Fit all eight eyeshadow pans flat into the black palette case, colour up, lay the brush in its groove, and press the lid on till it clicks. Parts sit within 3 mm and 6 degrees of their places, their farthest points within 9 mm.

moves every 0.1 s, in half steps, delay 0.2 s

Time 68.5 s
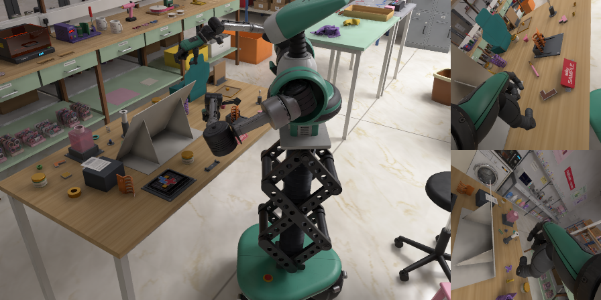C532 R449669688468595504415473456024t516520606i517574608m506543574r490540566l478539560e552649743 L485734655499600500514500401030t516484607i516422608m506456574r490460566l479461560e493682545

L509550508500502500500
L504532500
L498516499
L498506499
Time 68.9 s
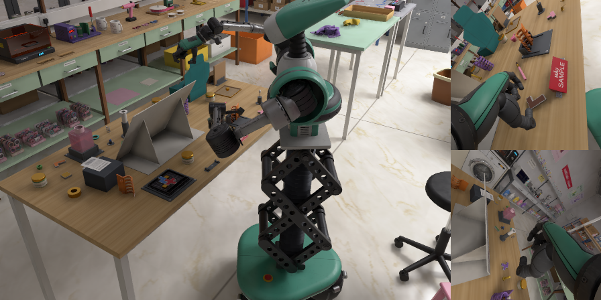C532 R447670692467594505414472457024t516520606i517574608m506543574r490540566l478539560e554649743 L489747660500600499508499400030t516484607i516422608m506456574r490460566l479461560e495688553

hold
hold
L500504500502498501500
L499510502500494500500
L499518502500492500500
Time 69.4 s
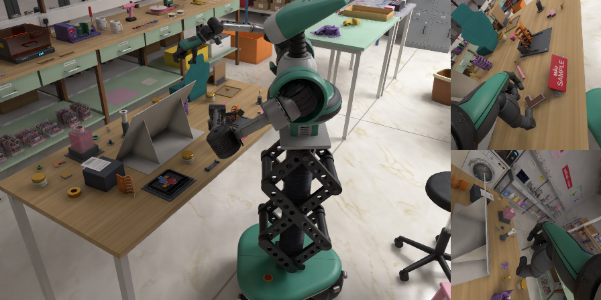C532 R447670692467594506414472457024t516520606i517574608m506543574r490540566l478539560e554649743 L489748660500600499508499400030t516484607i516422608m506456574r490460566l479461560e496689553

L499526502500492500500
L500530500
L500528500e502506504
L502520501
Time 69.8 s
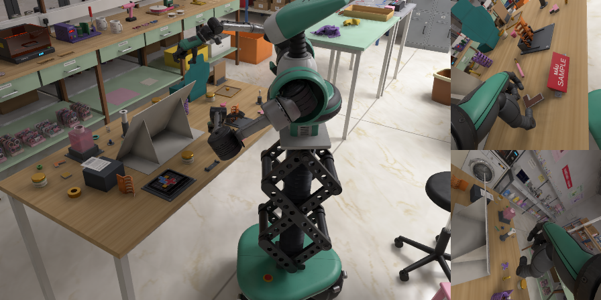C532 R447670691467594506414472457024t516520606i517574608m506543574r490540566l478539560e554649743 L488752661500600500513500401030t516484607i516422608m506456574r490460566l479461560e497692554

L500514500
Li500499500
hold
Lt500501500
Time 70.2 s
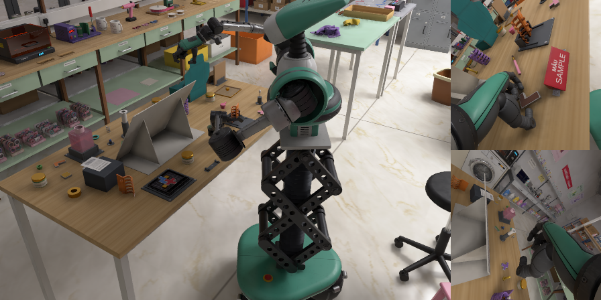C532 R447670691467594506414472457024t516520606i517574608m506543574r490540566l478539560e554650743 L488756661500600500514500401030t516484607i516422607m506456574r490460566l479461560e498693554

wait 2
L503500499
L504494498t500498500i500502501
Lt501495499i501505500
L500494500
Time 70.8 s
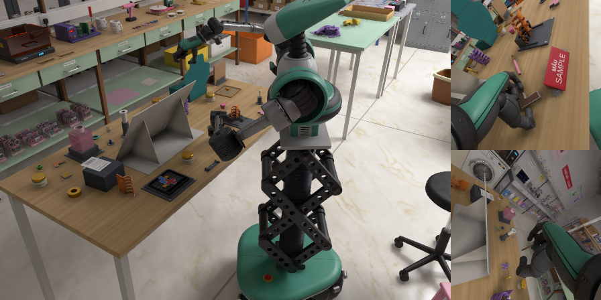C532 R447670691467594506414472457024t516520606i517574608m506543574r490540566l478539560e554650743 L489756661500600499514499401030t516484607i516422607m506456574r490460566l479461560e498693554

Lt501495500i501505500
Li500505500
Li500505500
Lt500499500i500505500
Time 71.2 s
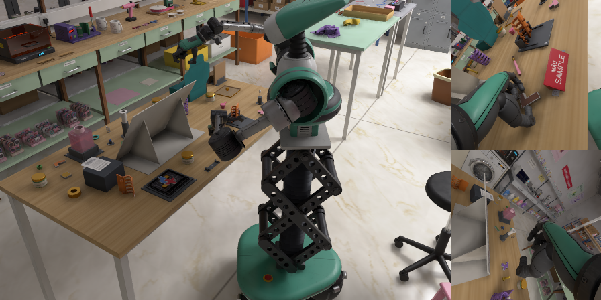C532 R447670691467594506414472457024t516520606i517574608m506543574r490540566l478539560e554650743 L489755661500600500514500401022t516479606i517427607m506456574r490460566l479461560e498692554

Lt500498500i500505500
L501500498t500500499i500501500
Lt500497498i500503498m500500498r500500498l500500498
Lt500493498i501505497m500500497r500500497l501500497
L500500500i501506497m500500497r500500497
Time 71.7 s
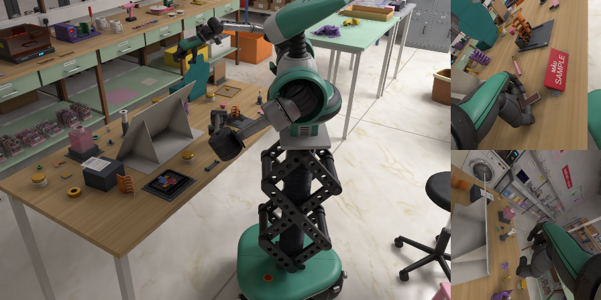C532 R447670691467594506414472457024t516520606i517574608m506543574r490540566l478539560e554650743 L489755661500600500514500401018t517477606i517432608m506456574r490460566l479461560e498692554

Lt501492498i502509497m500500497r500500497l501499497
Lm500500497r500500497
Li501509497m500500497r500500497l500500498
Lm500500497r500500497l500500498
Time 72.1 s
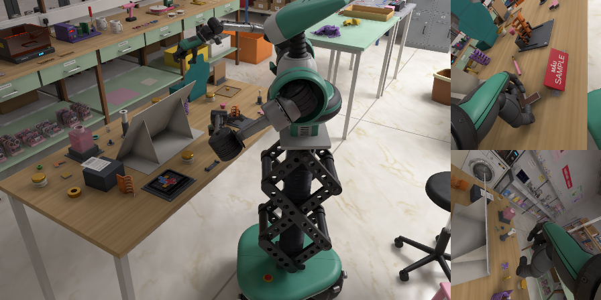C532 R447670691467594506414472457024t516520606i517574608m506543574r490540566l478539560e554650743 L489755660500600500514500401017t517476606i518432608m506456570r490460562l479460556e498692554

hold
Lm500500497r500499497l500499498
L500500500
L500488500m500500497l500499498
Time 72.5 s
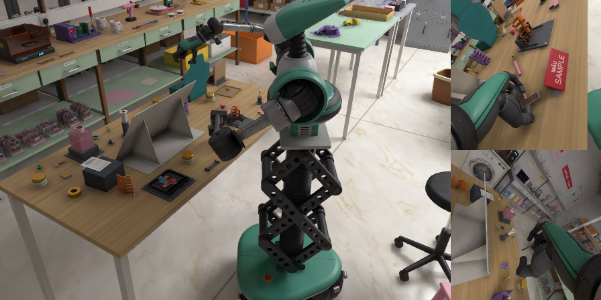C532 R447670691467594506414472457024t516520606i517574608m506543574r490540566l478539560e554650743 L489755660500600499514499401017t517476607i517432608m506456567r491460559l479460554e498692554

L499474497502498501500m500499498r499499499
L492450486505496503500
L483430469510492506500
L473420444516486512500r500499499l500499499
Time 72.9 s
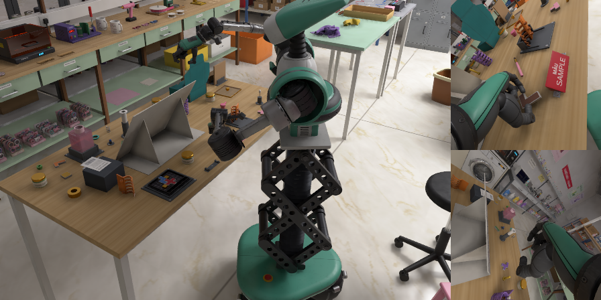C532 R447670692467594505414472457024t516520606i517574608m506543574r490540566l478539560e554650743 L489752660500600500515500401017t518476607i517432608m506455563r490459557l478459551e497692553

L462422422520480517500
L452436404523476520500
L448456395521474519500
L446480391516472516500e560484394
